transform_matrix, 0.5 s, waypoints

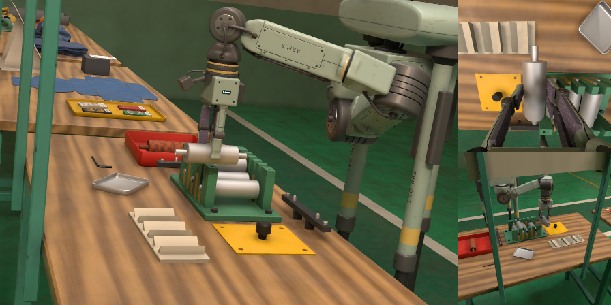R 656 175 147, 1 1 -100, -5 -100 -1, 39. Base. Camera 1220 1562 474, -39 -90 -22, -92 37 13
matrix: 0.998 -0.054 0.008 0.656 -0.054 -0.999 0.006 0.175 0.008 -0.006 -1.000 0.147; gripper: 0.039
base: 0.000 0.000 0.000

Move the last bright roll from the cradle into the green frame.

matrix: 0.998 -0.063 0.000 0.570 -0.063 -0.998 0.004 0.089 -0.001 -0.004 -1.000 0.144; gripper: 0.000
